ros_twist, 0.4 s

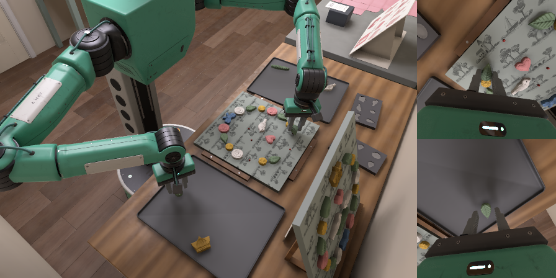R 445 -349 41, 0 0 -100, -52 -85 0, 38. L 640 79 48, 0 0 -100, -81 -58 0, 25. Base. Camera 779 -651 810, -37 52 -77, 82 58 0

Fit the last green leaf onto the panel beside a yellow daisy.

right_twist: {linear: {x: 0.001, y: 0.002, z: -0.010}, angular: {x: 0.00, y: 0.00, z: 0.00}}
right_gripper: {position: 0.038}
left_twist: {linear: {x: 0.001, y: 0.002, z: -0.010}, angular: {x: 0.00, y: 0.00, z: -0.02}}
left_gripper: {position: 0.000}
cmd_vel: {linear: {x: 0.000, y: 0.000}, angular: {z: 0.000}}
